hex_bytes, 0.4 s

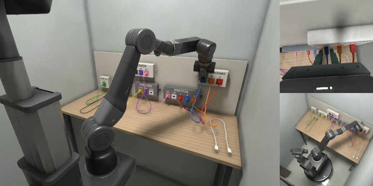R 385 307 928, 21 88 43, 89 1 -46, 24. Base. Camera 555, -1 39 92, 100 2 0

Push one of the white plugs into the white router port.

7418155E277F7FD900B98800800800
